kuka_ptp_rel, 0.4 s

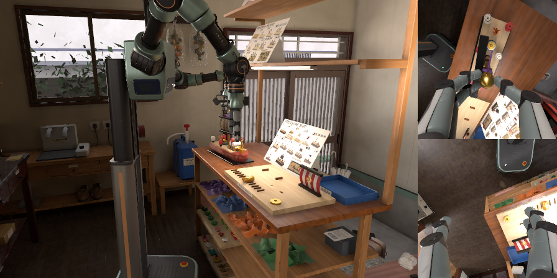R joints -28 137 122 116 -43 -58, 411 -361 363, 0 0 -100, 0 100 0, 126, tips 0 -75 146, 12 74 147, -12 74 147. L joints 6 69 96 69 -99 -133, 429 534 316, -1 0 -100, 75 66 -1, 20, tips 0 20 146, 12 -18 147, -12 -18 147. Torso joints 880. Base. Camera 335 -1398 593, -2 97 -24, 100 2 -1

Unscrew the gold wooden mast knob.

L: GRIP(16.9)
L: SET_thumb({thumb_x 0.0, thumb_y -0.3, thumb_z -0.7})
L: SET_index({index_x 0.0, index_y 2.9, index_z 0.0})
L: SET_middle({middle_x 0.0, middle_y -0.5, middle_z -1.3})
